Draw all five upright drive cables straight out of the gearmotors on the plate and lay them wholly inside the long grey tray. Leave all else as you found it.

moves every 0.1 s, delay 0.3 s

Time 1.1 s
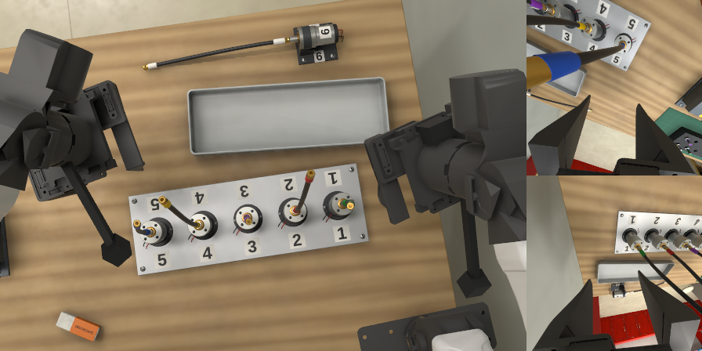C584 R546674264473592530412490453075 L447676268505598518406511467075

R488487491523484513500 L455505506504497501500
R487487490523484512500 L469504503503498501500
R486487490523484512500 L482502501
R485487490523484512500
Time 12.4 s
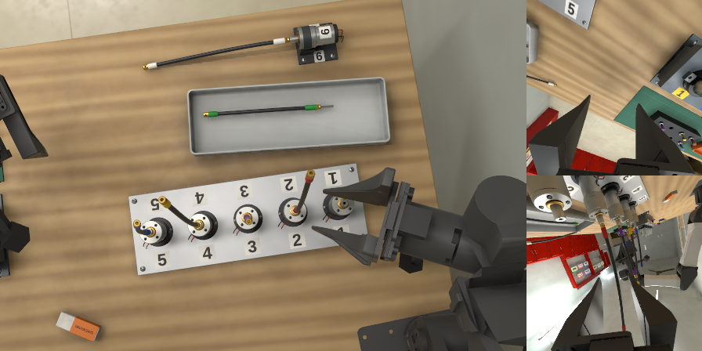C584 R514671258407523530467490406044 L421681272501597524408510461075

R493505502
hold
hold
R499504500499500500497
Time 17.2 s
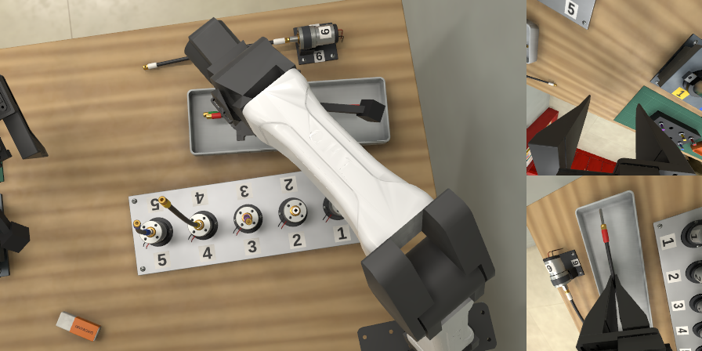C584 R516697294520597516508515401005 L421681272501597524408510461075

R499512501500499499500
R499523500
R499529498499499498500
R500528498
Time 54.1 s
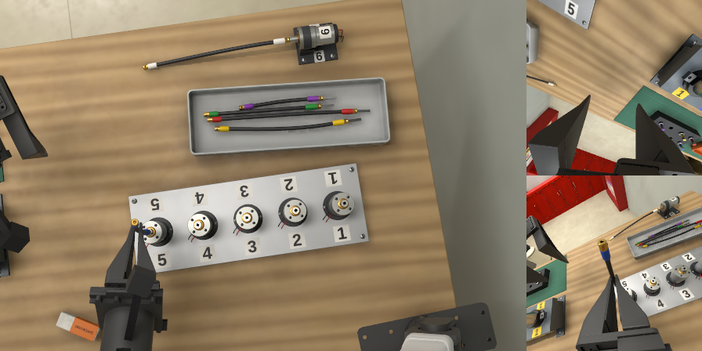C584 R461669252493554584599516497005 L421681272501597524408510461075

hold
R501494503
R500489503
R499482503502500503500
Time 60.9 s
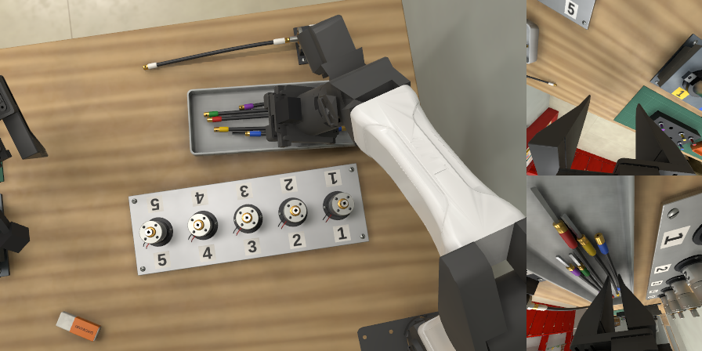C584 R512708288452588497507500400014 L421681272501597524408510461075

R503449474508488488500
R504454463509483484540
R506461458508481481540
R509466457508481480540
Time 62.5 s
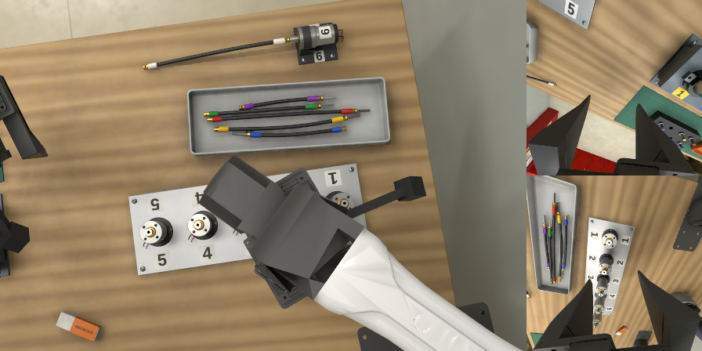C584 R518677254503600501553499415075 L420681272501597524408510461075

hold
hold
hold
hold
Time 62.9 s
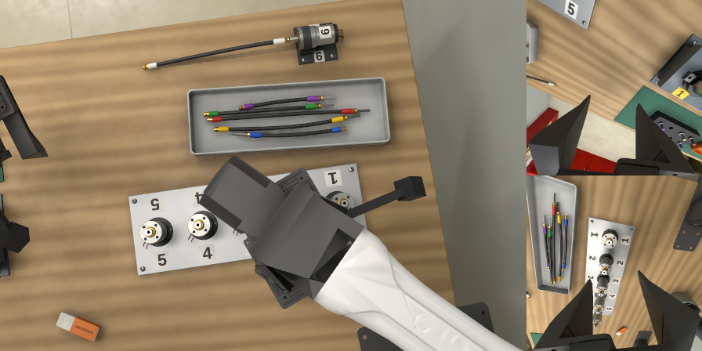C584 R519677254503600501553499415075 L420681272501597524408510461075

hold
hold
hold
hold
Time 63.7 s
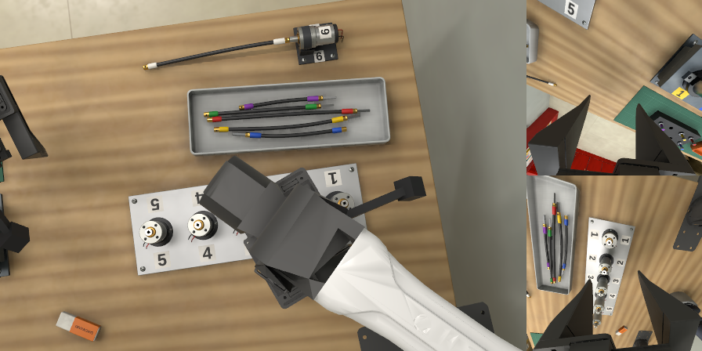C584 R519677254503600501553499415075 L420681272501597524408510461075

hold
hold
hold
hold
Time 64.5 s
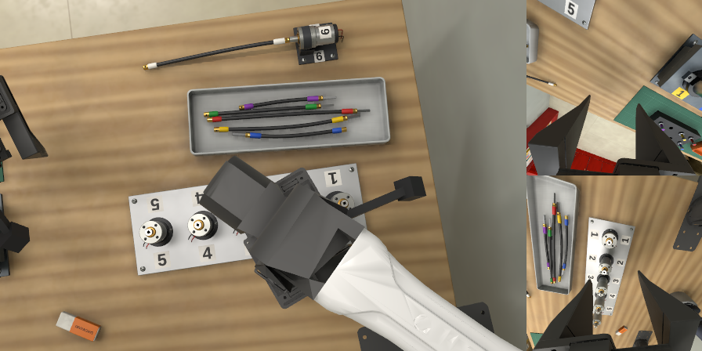C584 R519677254503600501553499415075 L420681272501597524408510461075

hold
hold
hold
hold
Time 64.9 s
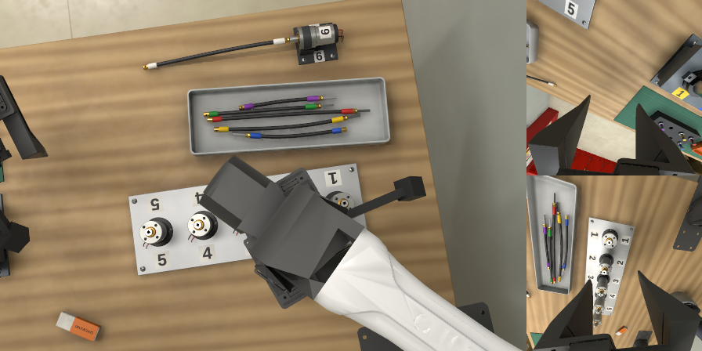C584 R519677254503600501553499415075 L420681272501597524408510461075

hold
hold
hold
hold
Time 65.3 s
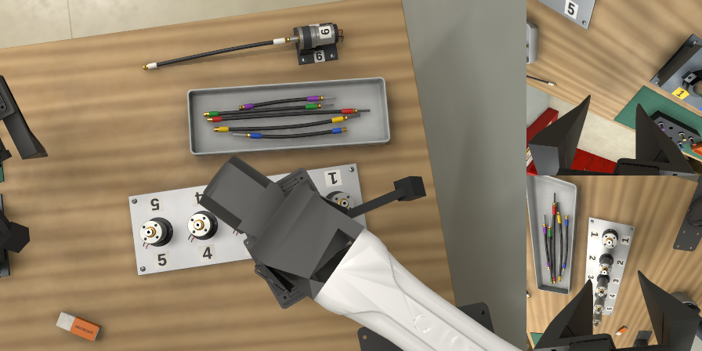C584 R518677254503600501553499415075 L420681272501597524408510461075

hold
hold
hold
hold
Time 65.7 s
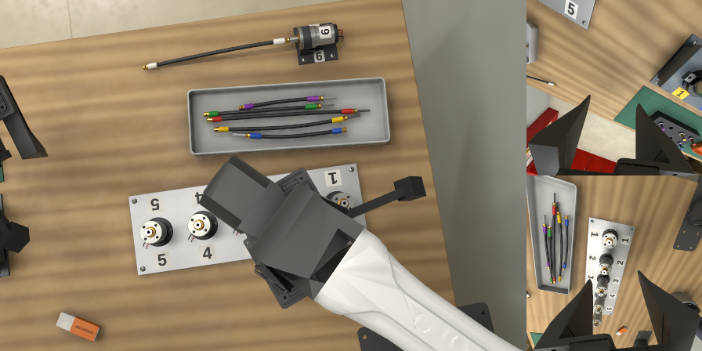C584 R518677254503600501553499415075 L420681272501597524408510461075

hold
hold
hold
hold
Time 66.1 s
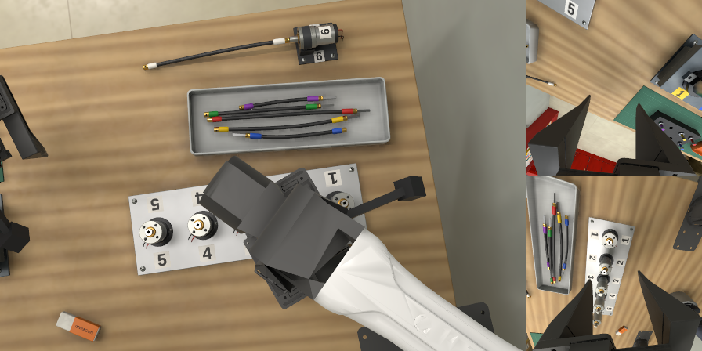C584 R518677254503600501553499415075 L420681272501597524408510461075

hold
hold
hold
hold
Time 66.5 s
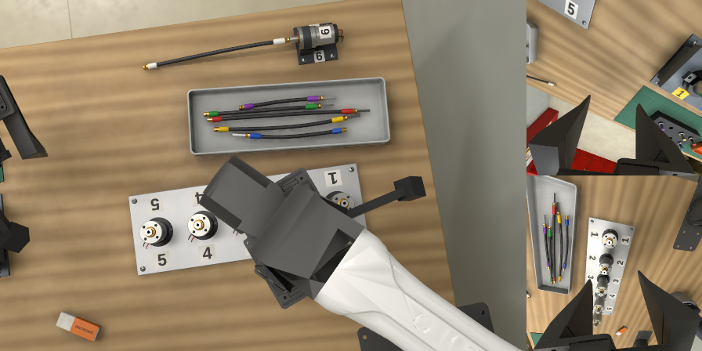C584 R518677254503600501553499415075 L420681272501597524408510461075

hold
hold
hold
hold
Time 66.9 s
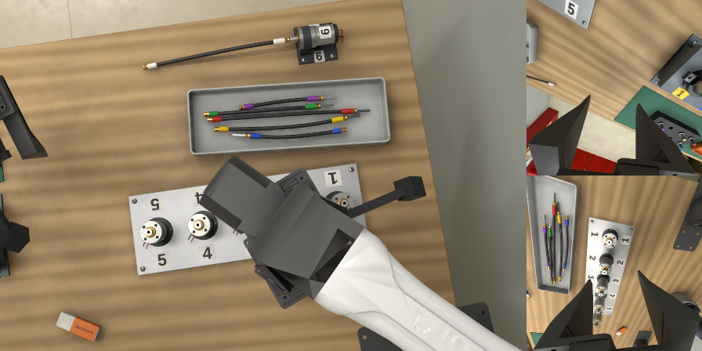C584 R518677254503600501553499415075 L420681272501597524408510461075

hold
hold
hold
hold
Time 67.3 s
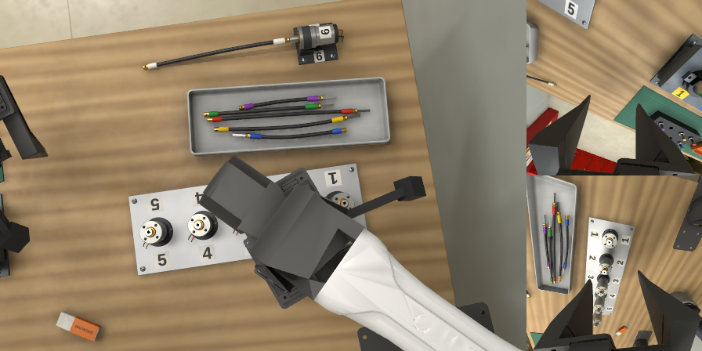C584 R518677254503600501553500415075 L420681272501597524408510461075

hold
hold
hold
hold
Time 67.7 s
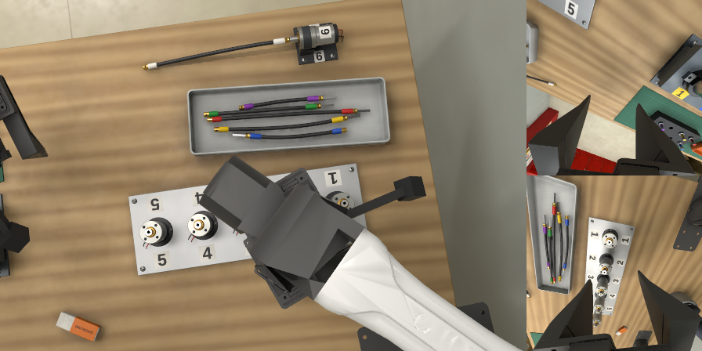C584 R518677254503600501553500415075 L420681272501597524408510461075

done
